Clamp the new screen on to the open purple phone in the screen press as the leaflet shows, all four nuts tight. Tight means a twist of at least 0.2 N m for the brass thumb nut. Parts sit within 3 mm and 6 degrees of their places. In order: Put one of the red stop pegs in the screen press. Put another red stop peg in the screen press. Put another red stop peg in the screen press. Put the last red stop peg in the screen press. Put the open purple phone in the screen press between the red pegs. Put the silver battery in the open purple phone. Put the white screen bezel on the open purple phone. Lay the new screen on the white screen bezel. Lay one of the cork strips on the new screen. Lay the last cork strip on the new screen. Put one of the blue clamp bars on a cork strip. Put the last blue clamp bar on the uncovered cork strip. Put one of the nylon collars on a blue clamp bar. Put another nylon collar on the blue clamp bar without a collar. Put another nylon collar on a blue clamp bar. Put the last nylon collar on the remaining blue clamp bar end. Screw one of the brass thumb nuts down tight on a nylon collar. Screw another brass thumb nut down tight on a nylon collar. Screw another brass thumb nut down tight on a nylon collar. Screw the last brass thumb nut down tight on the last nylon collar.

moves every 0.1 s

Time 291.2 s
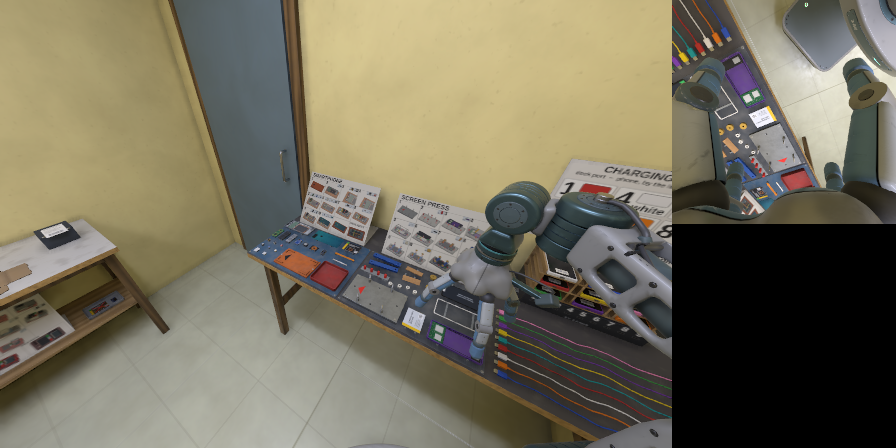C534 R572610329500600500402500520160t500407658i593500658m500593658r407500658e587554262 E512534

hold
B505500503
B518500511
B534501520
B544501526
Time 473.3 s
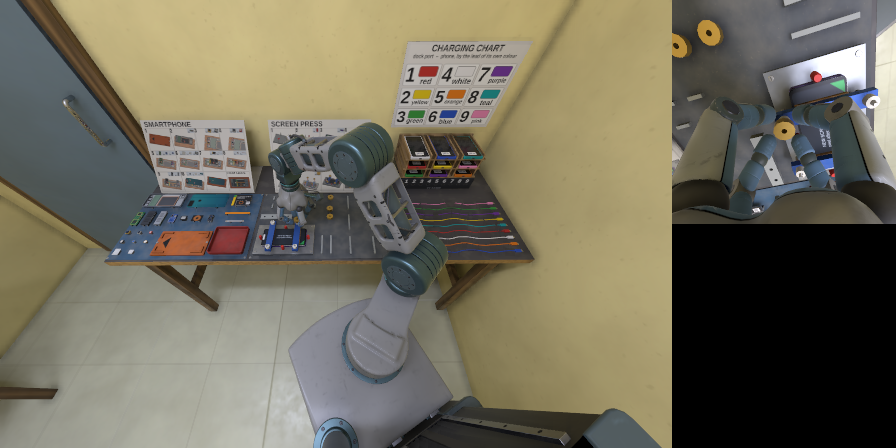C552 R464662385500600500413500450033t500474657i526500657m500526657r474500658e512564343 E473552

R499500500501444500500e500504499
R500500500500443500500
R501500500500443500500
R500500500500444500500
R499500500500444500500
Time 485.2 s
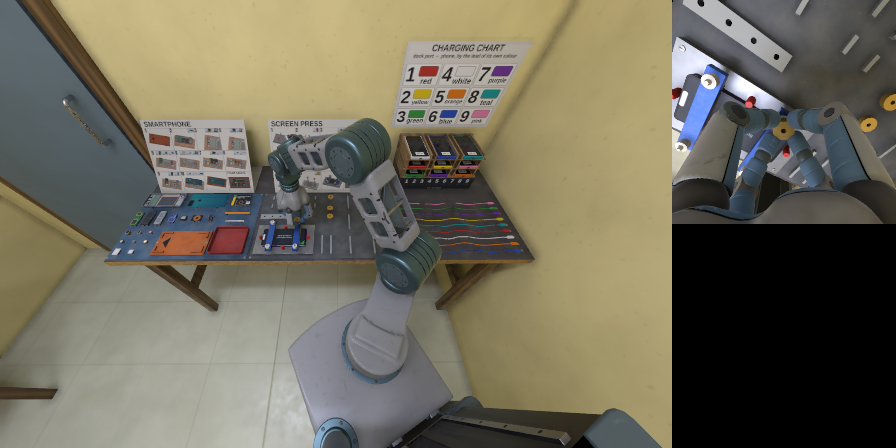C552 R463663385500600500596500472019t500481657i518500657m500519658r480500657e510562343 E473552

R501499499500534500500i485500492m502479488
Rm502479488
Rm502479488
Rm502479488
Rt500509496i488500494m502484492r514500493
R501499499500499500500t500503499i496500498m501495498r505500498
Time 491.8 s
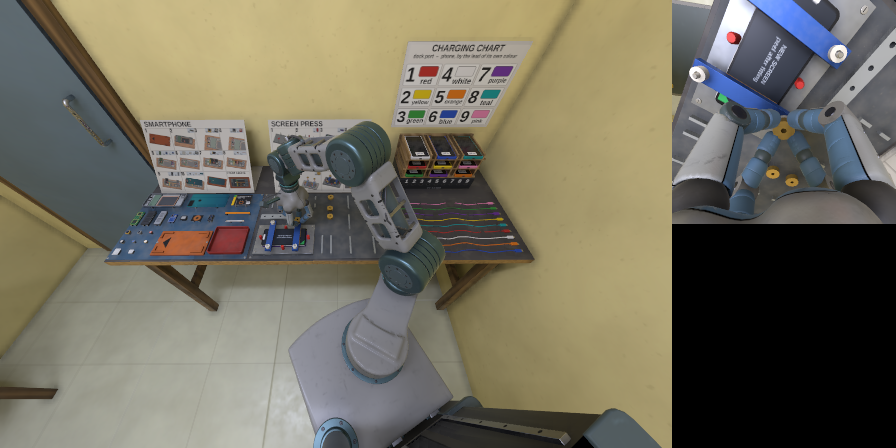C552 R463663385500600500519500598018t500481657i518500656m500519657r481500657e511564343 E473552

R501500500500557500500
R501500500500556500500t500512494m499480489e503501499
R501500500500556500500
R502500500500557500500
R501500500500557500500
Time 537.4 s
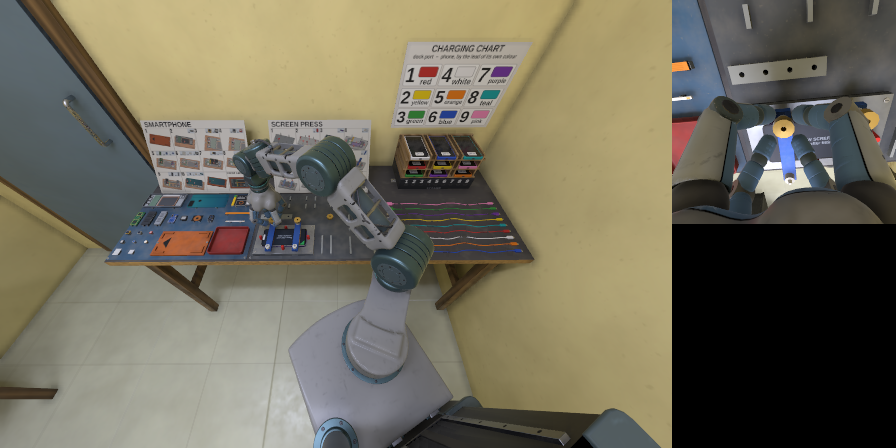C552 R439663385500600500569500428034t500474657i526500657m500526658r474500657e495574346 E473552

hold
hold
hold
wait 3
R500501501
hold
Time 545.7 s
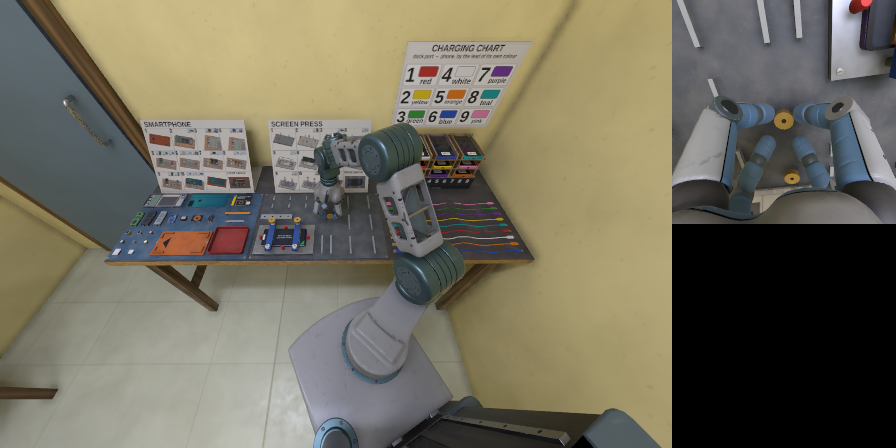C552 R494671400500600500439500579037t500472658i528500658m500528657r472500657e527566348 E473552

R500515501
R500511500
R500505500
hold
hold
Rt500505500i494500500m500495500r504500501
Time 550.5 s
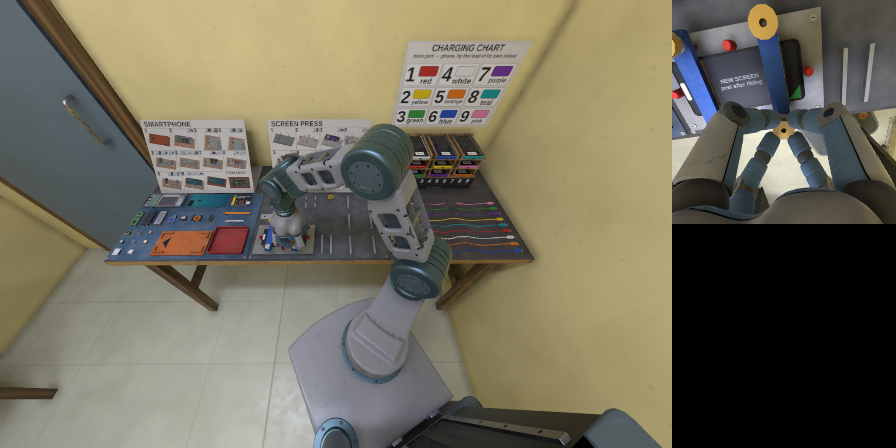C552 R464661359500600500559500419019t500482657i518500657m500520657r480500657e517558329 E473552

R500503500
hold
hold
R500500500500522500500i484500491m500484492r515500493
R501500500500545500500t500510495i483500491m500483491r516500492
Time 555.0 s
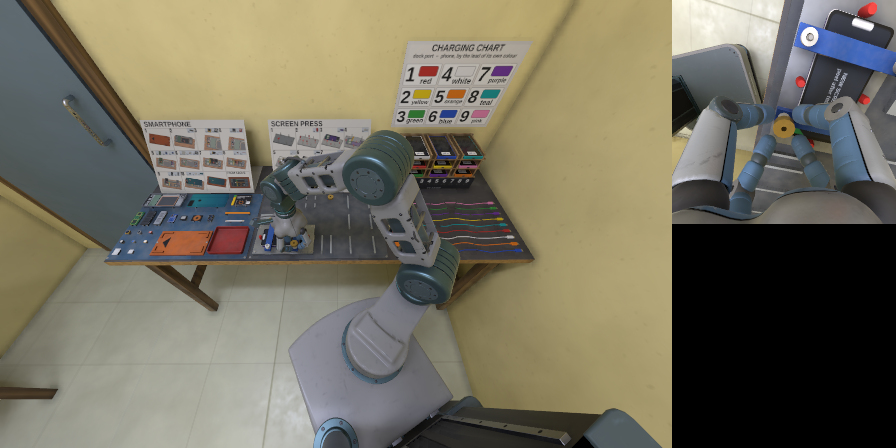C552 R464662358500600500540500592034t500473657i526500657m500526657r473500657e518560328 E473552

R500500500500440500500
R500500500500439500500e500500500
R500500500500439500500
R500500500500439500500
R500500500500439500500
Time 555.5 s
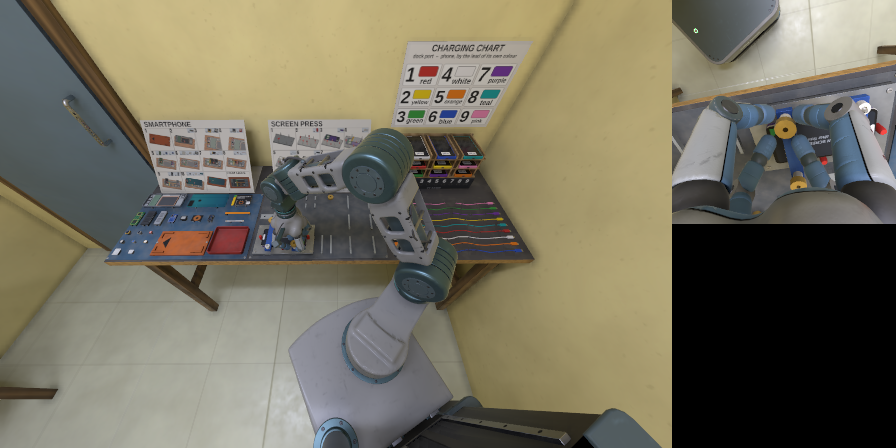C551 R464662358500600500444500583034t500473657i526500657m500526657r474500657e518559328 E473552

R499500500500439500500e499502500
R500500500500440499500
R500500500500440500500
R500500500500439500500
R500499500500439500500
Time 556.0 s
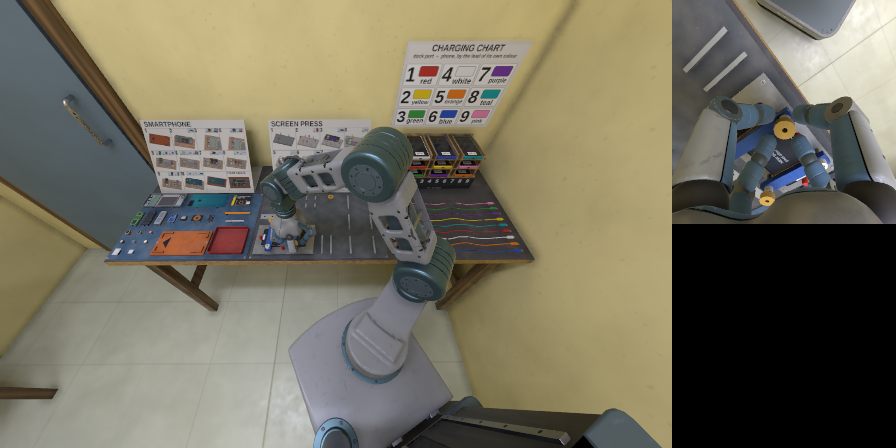C552 R464662358500600500403500474034t500473657i526500657m500526657r474500657e518559329 E473552

R500500500500439500500
R499500500500439500500e500502499
R500500500500440500500
R501500499500440500500
R500500500500439500500
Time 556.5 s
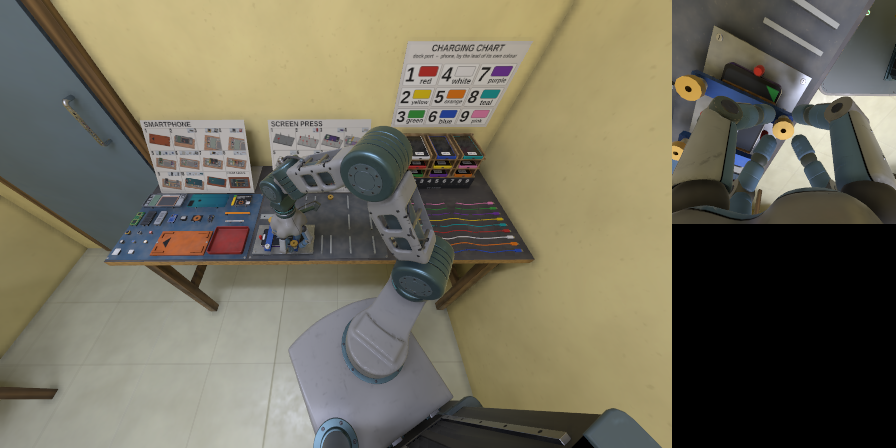C552 R464662358500600500481500402034t500473657i526500657m500526657r474500657e517559329 E473552

R500500500500439500500
R500500500500440501500
R500500500500439501500
R500499500500443500500e502501498
R500500500501464500500
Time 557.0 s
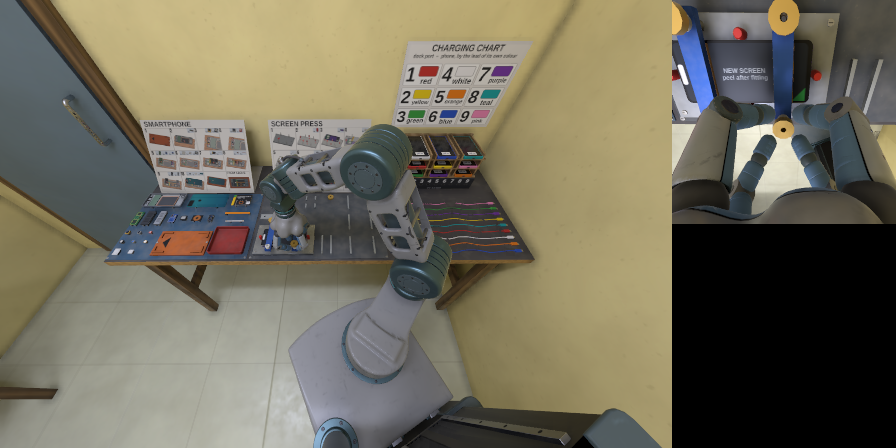C552 R464662358500600500576500435034t500473657i526500657m500526657r474500657e517558329 E473552

hold
R500500500500498500500
hold
hold
R500500500500502500500t500504500i495500500m500496500r504500500
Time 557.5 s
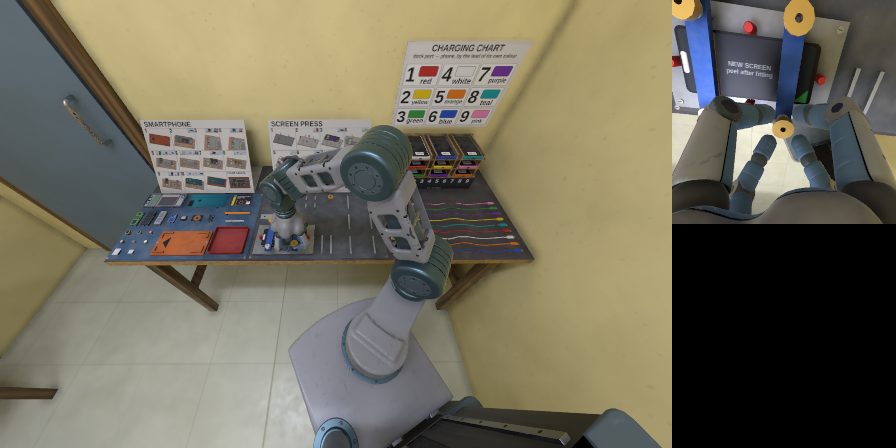C552 R464662358500600500579500439034t500473657i526500657m500526657r474500657e517558329 E473552

R500500500500504500500
R500500500500510500500t500504500i495500500r504500500
R500500500500519500500t500504500i495500500m500496500r504500500
R500500500500534500500t500504500i495500500m500496500r504500500
R500500500500548500500t500499500i499500500r499500500
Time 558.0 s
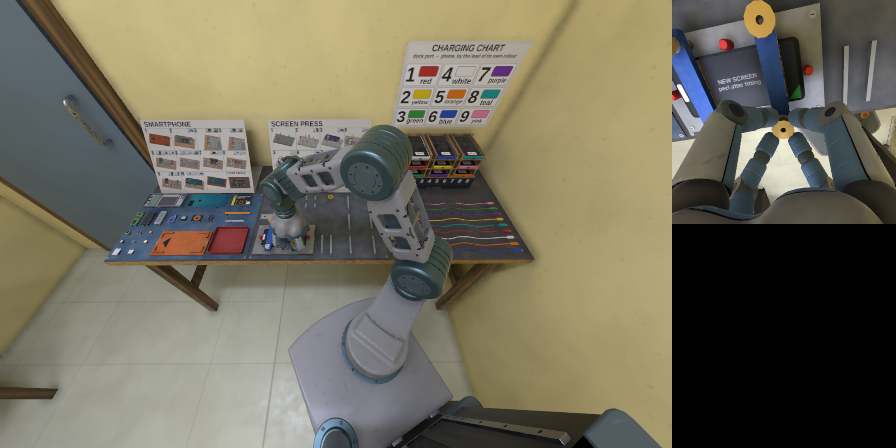C552 R464662358500600500550500413023t500479657i520500658m500521657r478500658e517558329 E473552

R500500500500555500500t500501500i498500499m500499500r502500499
R500500500500557500500t500505498i492500496m500493497r508500496
R500500500500557500500t500510495i485500492m500487493r516500493e501503499
R500500500500556500500t500512494i481500490m500483491r519500491
R500499500500556500500t500510495i482500491
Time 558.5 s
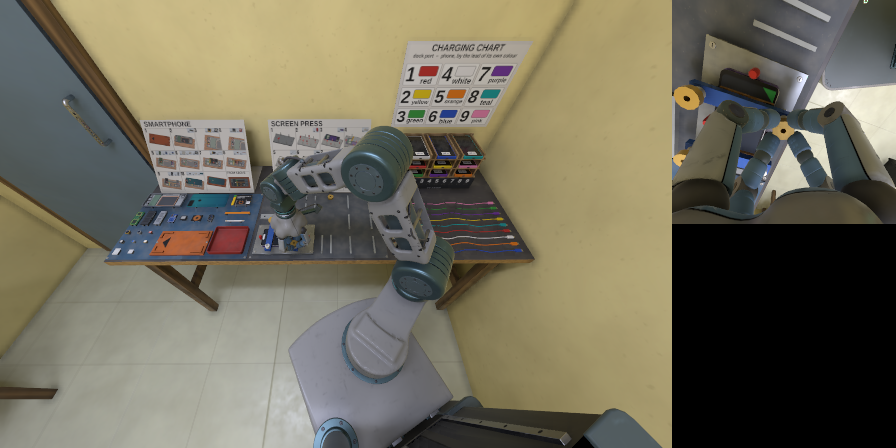C551 R464662358500600500451500413019t500481656i518500657m500519657r480500657e517559329 E473552

R500499501500557499500
R500499501500557499500
R500499501500557500500
R500499501500557500500e502502499
R501499501500557500500
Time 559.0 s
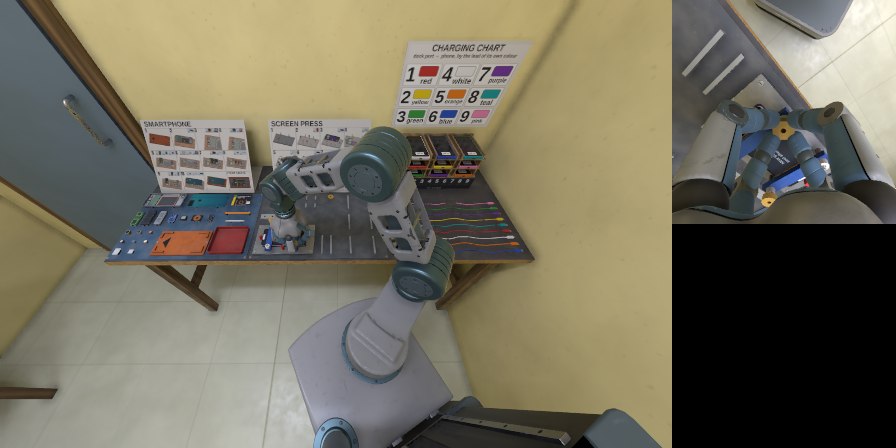C552 R464663358500600500400500499019t500481656i518500657m500519657r480500657e517559329 E473552

R501499501500556500500
R501499501500556500500
R501499501500557500500e502502499
R501499501500557500500
R501499501500557500500
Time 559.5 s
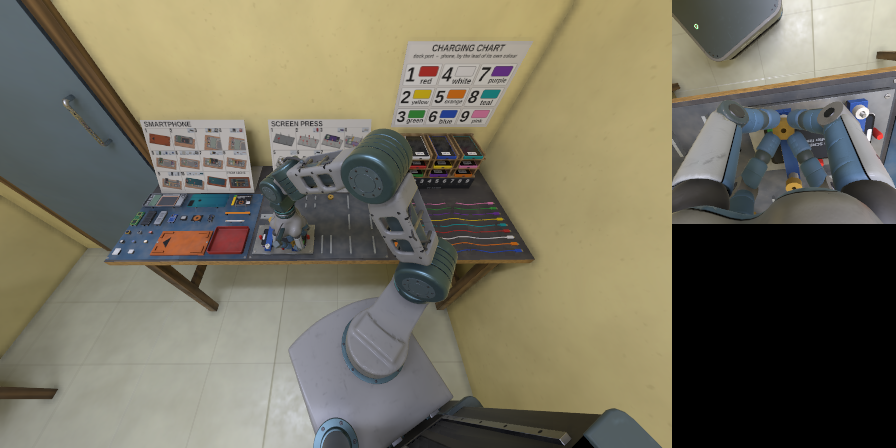C551 R464662358500600500440500580019t500481656i518500657m500519657r480500657e517560328 E473552

R501499501500557500500
R502499500500557500500e502504498
R502499500500556500500
R502499500500556500500
R502499500500557500500
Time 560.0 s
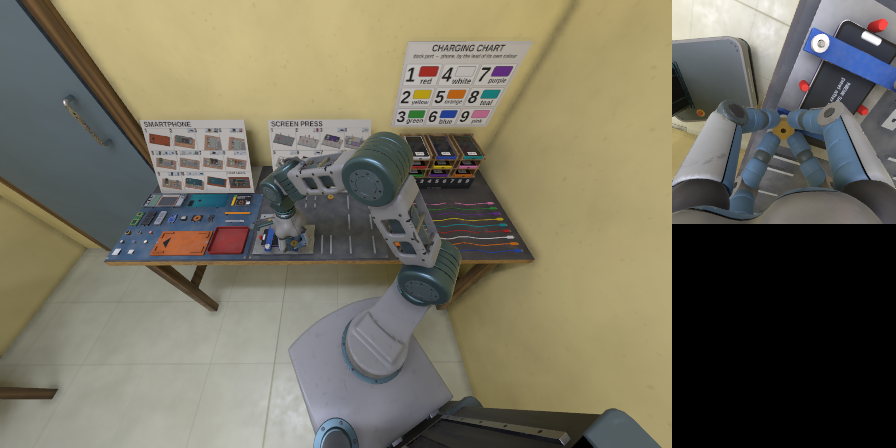C552 R464663358500600500538500592019t500481656i518500657m500519656r480500657e518561328 E473552

R502499500500557500500
R501499500500556499500
R501499500500556499500e501503498
R501499499500557500500
R501499499500557500500
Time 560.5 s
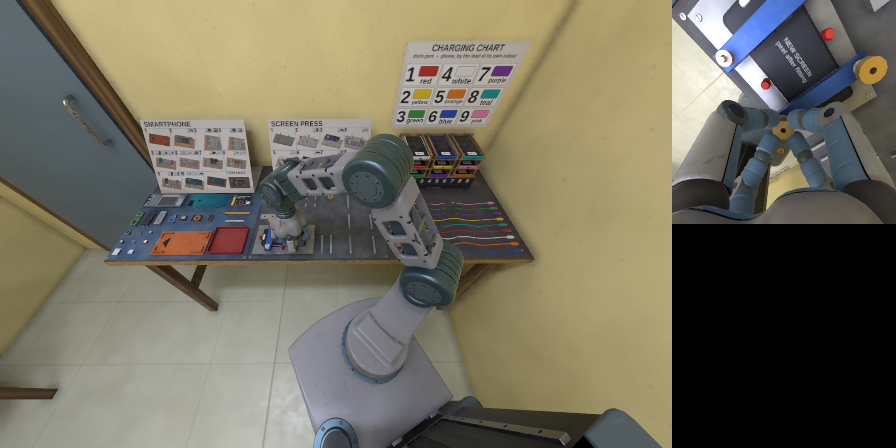C552 R464663358500600500600500503019t500481656i518500657m500519656r480500657e518561327 E473552

R501500500500553500500
R501499499500533500500i482501490m501484492r517501491
R501499499500512500500t500509496i482501491m501484492r517501491
R500499500500502500500i482501491m501485492r517501491
Ri482501491m501485492r517501491
Rt500507497i487501493m501488494r513501494
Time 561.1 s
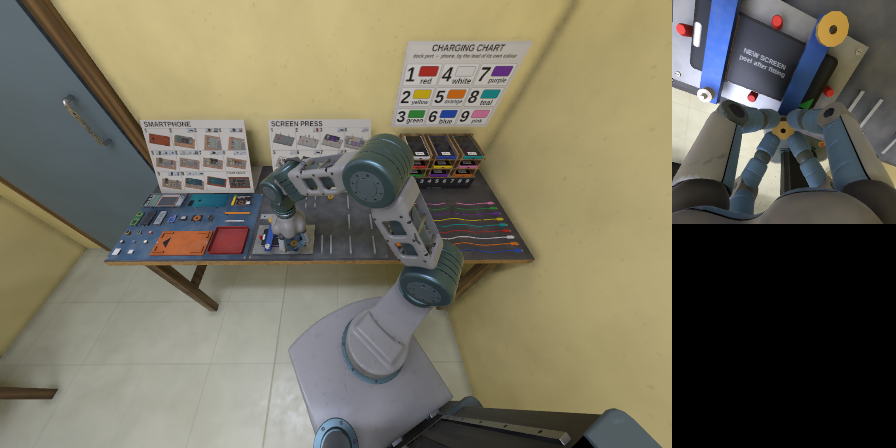C552 R464663358500600500593500463019t500481656i518500657m500519656r480500657e518561327 E473552

R500499499500498500500t500502499i495500498m500496498r505500498
R500499499500496500500t500499500i501500500m500501500r499500500
R500499499500490500500t500497500i503500500m500503500r497500500
R500500500500481500500t500496500i504500500m500504500r496500500
R500500500500466500500
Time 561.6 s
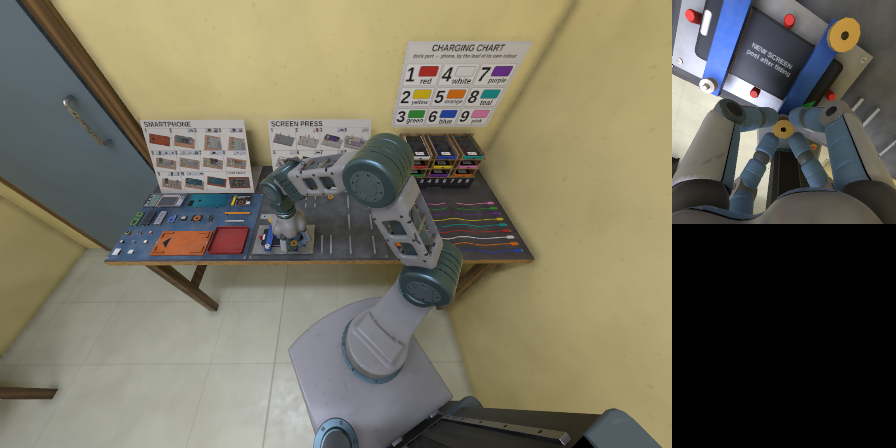C551 R464662358500600500598500478025t500477657i521500658m500522657r477500657e518561327 E473552

R500500500500452500500i504500500m500503500e500500500
R500500500500445500500t500499500m500502500r498500500
R501500500500443500500t500499501i503500500m500502501
R500500500500443500500t500498501m500502501
R500500500500444500500r499500500e501501499
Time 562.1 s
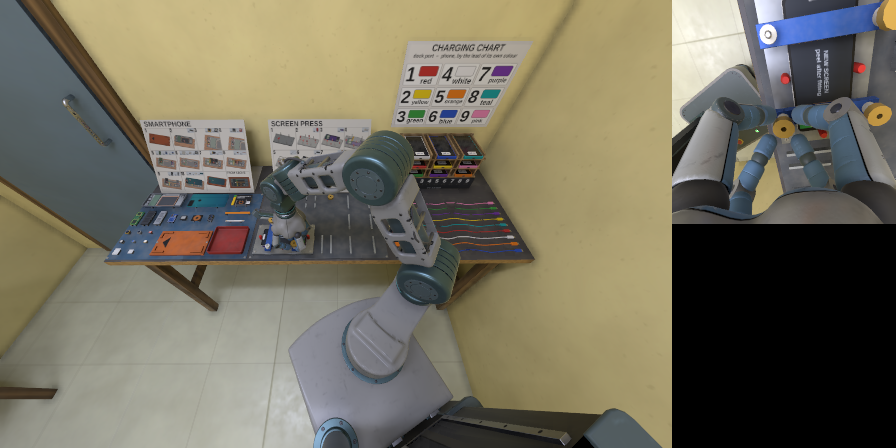C552 R464662358500600500573500568032t500474657i526500658m500525657r474500657e518560328 E473552

R500500500500444500500
R500500500500443500500
R500500500499443500500
R500500500500444500500
R500500500500444500500
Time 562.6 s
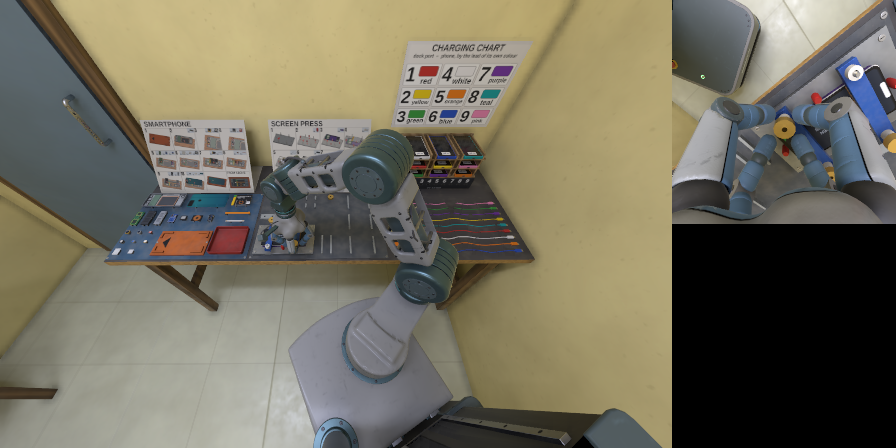C552 R464663358499600500478500598033t500474658i526500658m500526658r474500657e518560328 E473552

R500500500500444500500
R500500500500443500500e499502500
R500500500500443500500
R500499500500444500500
R499500500500444500500
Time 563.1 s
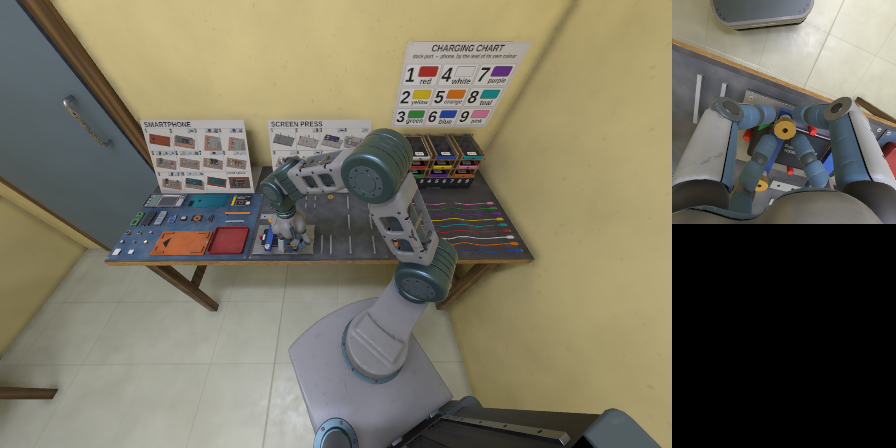C552 R464663358500600500405500531033t500474658i526500658m500526658r474500657e517559329 E473552

R500500500500444500500
R501500500500444500500
R500500500501443500500e499501499
R499500500501443500500
R500499500500444500500
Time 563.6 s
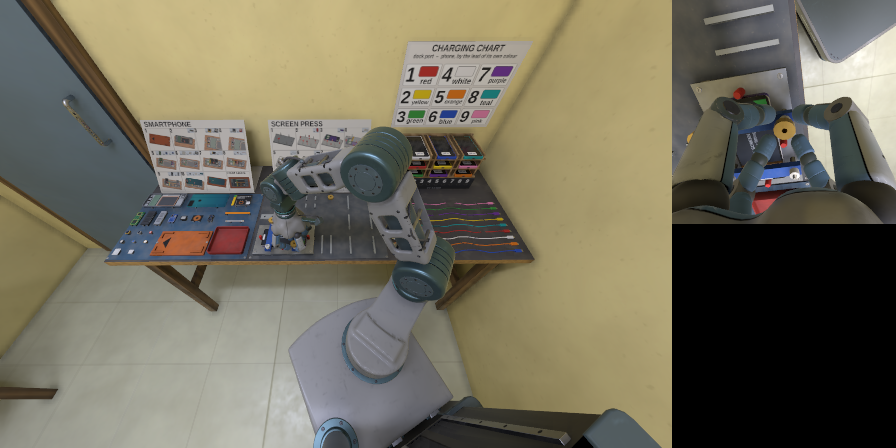C551 R464663358500600500426500433033t500474658i526500658m500526658r474500657e517559329 E473552

R500500500500444500500
R500500500500444500500
R501500499500443500500e501500499
R500500500500443500500
R500500500500444500500
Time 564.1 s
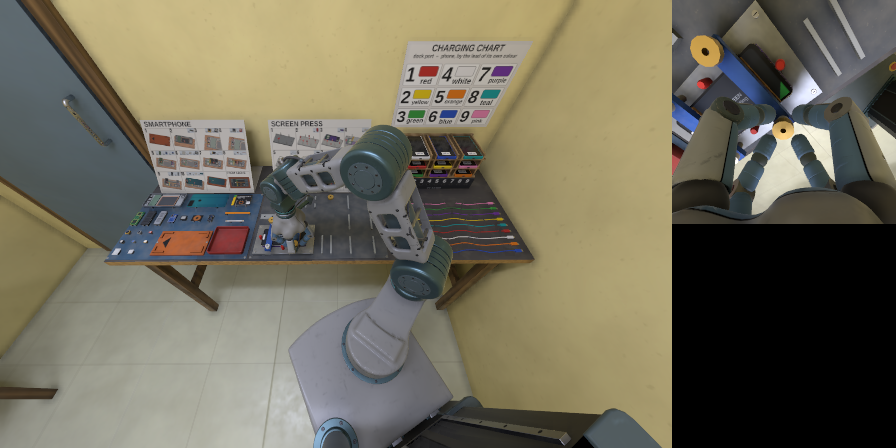C551 R464663358500600500520500402033t500474658i526500658m500526658r474500657e517558329 E473552

R500500500500444500500
R500500500500447500500
R500499500500467500500
R500500500500488500500
hold
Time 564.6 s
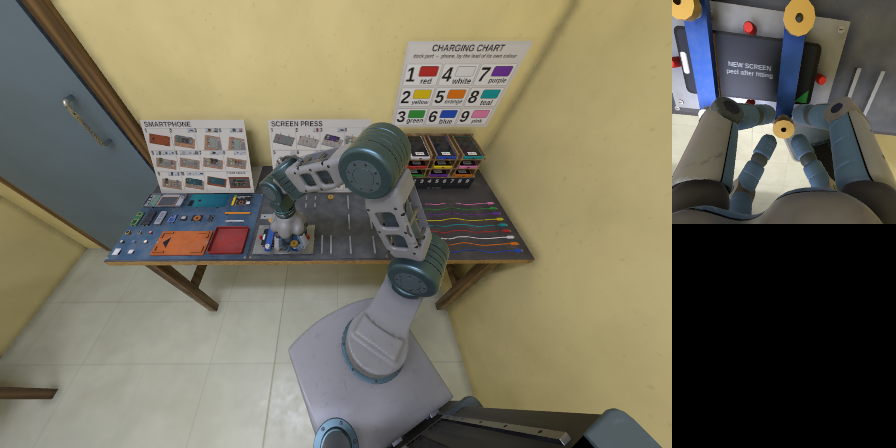C552 R464662358500600500579500439033t500474658i526500658m500526658r474500657e517558329 E473552

hold
Rt500505500i495500500m500495500r504500500
R500500500500503500500
R500500500500510500500t500506500i495500500m500495500r504500500e501503499
R500500500500519500500t500506500i495500500m500495500r505500500
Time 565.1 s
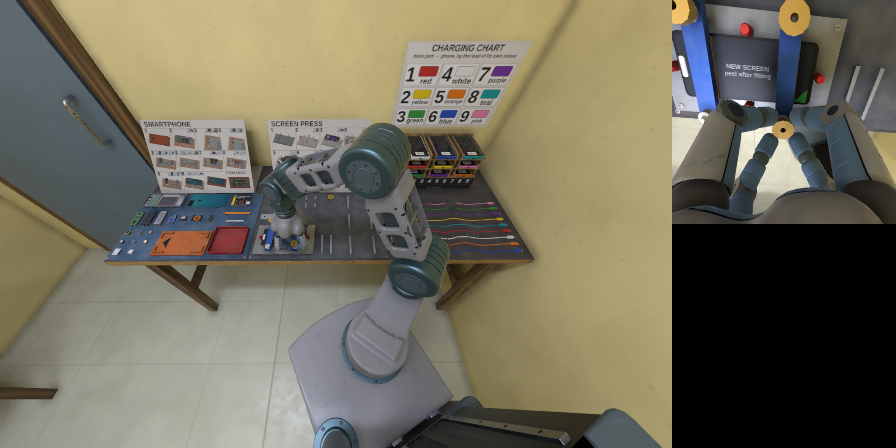C552 R464663358500600500577500436025t500478658i522500658m500522658r477500657e517558329 E473552

R500500500500535500500t500503500i495500500m500495500
R500500500500549500500t500500499i495500500m500499500r499500500
R500500500500555500500t500505498i496500498m500495498r504500498
R500500500501556500500t500510496i490500494m500488494r511500495e501502498
R500500500500556500500t500514494i484500491m500482490r518500491
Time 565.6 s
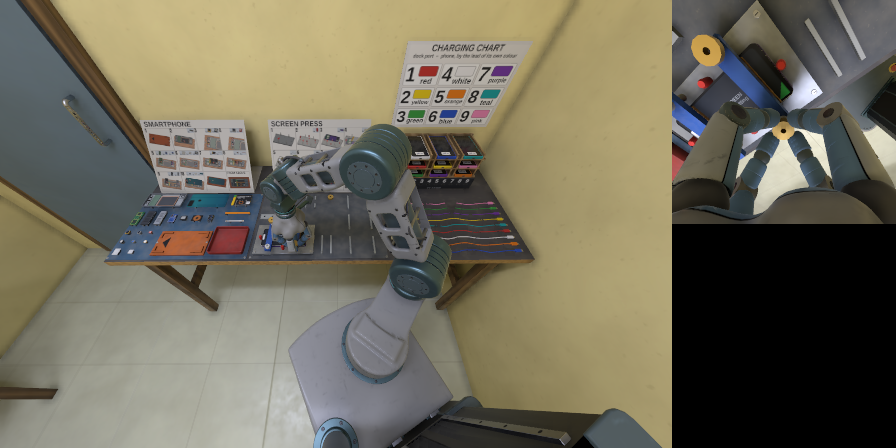C552 R464663358500600500501500400020t500481658i519500658m500520658r479500657e517558329 E473552

R500499500500557500500i482500490m500480489r519500490
R500499500500557500500i483500491r518500491
R500499500500557500500
R500499500500556500500e502503498
R500499501500556500500
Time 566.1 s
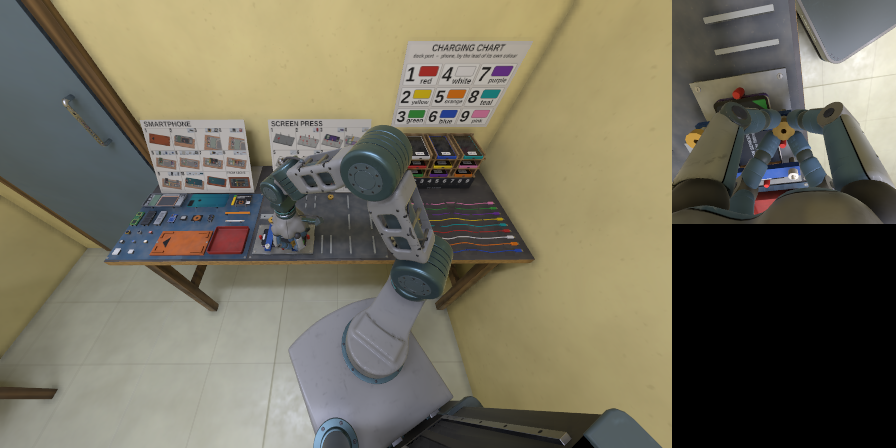C552 R464663358500600500414500449018t500482658i518500657m500519658r480500657e517559328 E473552

R500499501500557500500
R500499501500557500500
R500499501500557500500
R501499501500557500500
R501499501500556500500e502503499
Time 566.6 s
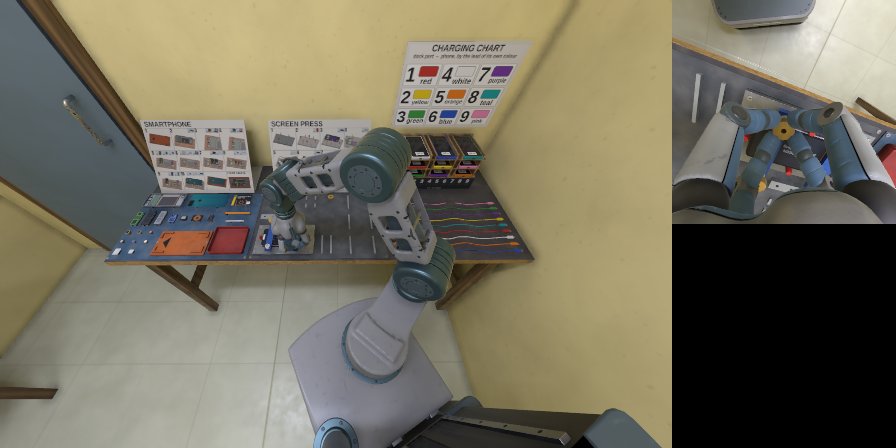C552 R464663358500600500413500548018t500482658i518500657m500519658r480500657e517559329 E473552

R501499501500556500500
R501499501500557500500
R501499501500557500500
R501499501500557500500
R502499501500557500500e502502499
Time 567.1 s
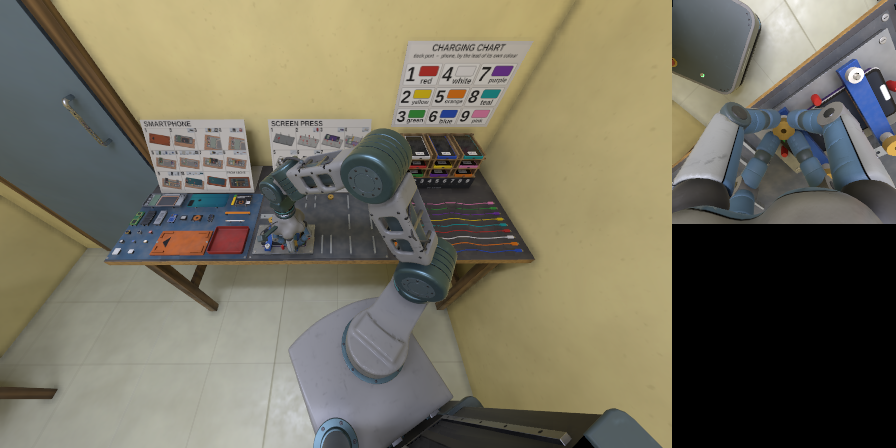C552 R464663358500600500497500600018t500482658i518500657m500519657r480500657e517560328 E473552

R502499500500556500500
R502499500500556500500
R502499500500557500500
R502499500500557500500e503504497
R502499500500557499500
